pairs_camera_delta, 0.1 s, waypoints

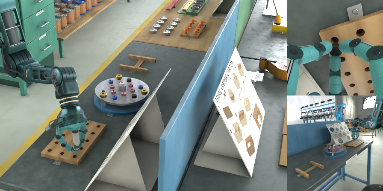R -231 172 1458, -1 86 50, -37 -47 80, 14, tips 0 -14 152, 13 8 152, -14 8 152. Base. Camera 940, 1 -86 -50

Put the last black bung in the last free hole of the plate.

position x=+6 y=-46 z=+1 rotation rx=+0.1 ry=+0.1 rz=+0.1 grip=-14 thumb thumb_x=+0 thumb_y=+12 thumb_z=-6 index index_x=-15 index_y=-8 index_z=-9 middle middle_x=+16 middle_y=-9 middle_z=-9 | base forward=+0 left=+0 turn_left=+0.0
